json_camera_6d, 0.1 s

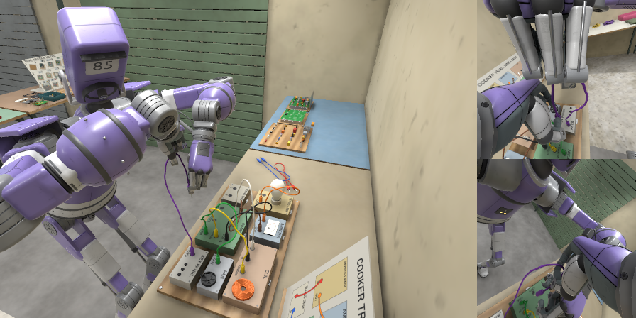R -167 7 725, 15 78 60, -17 -58 80, 0, tips 17 40 106, 19 50 107, 6 45 63, -10 43 56. L -138 82 764, -28 86 43, -20 -49 85, 14, tips 17 -27 107, 17 -67 108, 6 -44 74, -10 -40 66. Base. Camera 694, 1 -86 -50
{"right": {"position": [-0.167, 0.007, 0.725], "rotation": [-0.973, 0.226, -0.047, -0.173, -0.580, 0.796], "gripper": 0.000, "thumb": [0.017, 0.040, 0.106], "index": [0.019, 0.050, 0.107], "middle": [0.006, 0.045, 0.063], "ring": [-0.010, 0.043, 0.056]}, "left": {"position": [-0.138, 0.082, 0.764], "rotation": [-0.938, -0.150, -0.312, -0.202, -0.493, 0.846], "gripper": 0.014, "thumb": [0.017, -0.027, 0.107], "index": [0.017, -0.067, 0.108], "middle": [0.006, -0.044, 0.074], "ring": [-0.010, -0.040, 0.066]}, "base": [0.000, 0.000, 0.000]}

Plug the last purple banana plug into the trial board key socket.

{"right": {"position": [-0.167, 0.007, 0.725], "rotation": [-0.973, 0.226, -0.047, -0.173, -0.580, 0.796], "gripper": 0.000, "thumb": [0.018, 0.050, 0.101], "index": [0.021, 0.041, 0.101], "middle": [0.006, 0.045, 0.063], "ring": [-0.010, 0.043, 0.056]}, "left": {"position": [-0.140, 0.083, 0.766], "rotation": [-0.938, -0.150, -0.312, -0.203, -0.493, 0.846], "gripper": 0.007, "thumb": [0.017, -0.031, 0.106], "index": [0.017, -0.062, 0.108], "middle": [0.006, -0.044, 0.074], "ring": [-0.010, -0.040, 0.066]}, "base": [0.000, 0.000, 0.000]}
